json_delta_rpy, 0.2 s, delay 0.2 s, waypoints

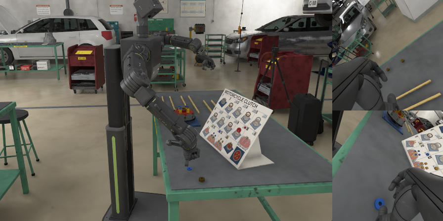R 363 -442 874, 0 0 -100, 13 99 0, 20, tips 14 17 91, 14 62 92, 5 37 62, -8 34 55, -18 33 50. L 402 419 1139, 0 0 -100, -91 -42 0, 16, tips 14 -19 91, 14 -59 91, 5 -37 62, -8 -33 56, -18 -33 50. Base. Camera 474 -1608 1504, -17 94 -31, 98 18 0

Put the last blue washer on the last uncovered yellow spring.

{"right": {"position": {"x": 4.0, "y": -0.4, "z": -14.0}, "rotation": {"roll": 0.0, "pitch": 0.0, "yaw": 0.1}, "thumb": {"thumb_x": 0.1, "thumb_y": -0.2, "thumb_z": 0.0}, "index": {"index_x": 0.0, "index_y": 0.1, "index_z": 0.0}, "middle": {"middle_x": 0.0, "middle_y": -0.1, "middle_z": -0.8}, "ring": {"ring_x": 0.0, "ring_y": 0.1, "ring_z": 0.1}, "little": {"little_x": 0.6, "little_y": 0.1, "little_z": -0.7}}, "left": {"position": {"x": 0.0, "y": 0.3, "z": -0.1}, "rotation": {"roll": -0.2, "pitch": -0.1, "yaw": -0.6}, "thumb": {"thumb_x": -0.8, "thumb_y": -0.9, "thumb_z": 0.0}, "index": {"index_x": -0.4, "index_y": 0.3, "index_z": 0.0}, "middle": {"middle_x": 0.0, "middle_y": 0.0, "middle_z": 0.1}, "ring": {"ring_x": 0.0, "ring_y": 0.0, "ring_z": 0.1}, "little": {"little_x": 0.5, "little_y": -0.4, "little_z": -0.8}}, "base": {"forward": 0.1, "left": -0.2, "turn_left": 0.0}}
